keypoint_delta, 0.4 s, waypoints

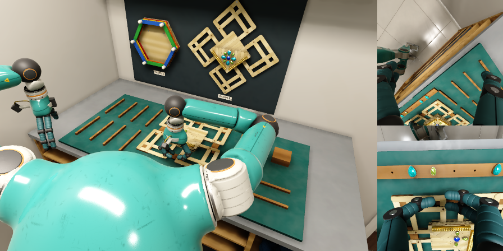R -39 638 636, -2 100 0, -92 -1 40, 16, tips 0 -17 130, 12 16 130, -12 16 130. L -477 527 650, 0 100 1, -31 -1 95, 126, tips 0 88 138, 12 -86 139, -12 -87 139. Base. Camera 1507, 1 60 80, 100 -2 0

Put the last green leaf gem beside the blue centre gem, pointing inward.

R493520458504500497504502497t500500500i500500500m500500500 L500500500t500500500i500501500m500500500 B500500500
